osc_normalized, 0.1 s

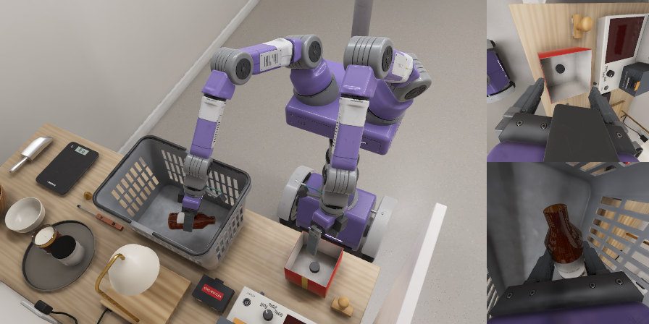R 652 -280 1001, 44 -9 -89, 84 38 38, 53. L 558 132 1065, 36 -2 -93, 89 -29 35, 89. Camera 1011 287 2113, -46 -38 -80, -49 86 -13

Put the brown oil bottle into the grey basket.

[0.004, -0.010, -0.090, -0.014, 0.017, 0.001, 0.09, -0.061, 0.009, 0.060, -0.007, -0.019, 0.011, -1.00]
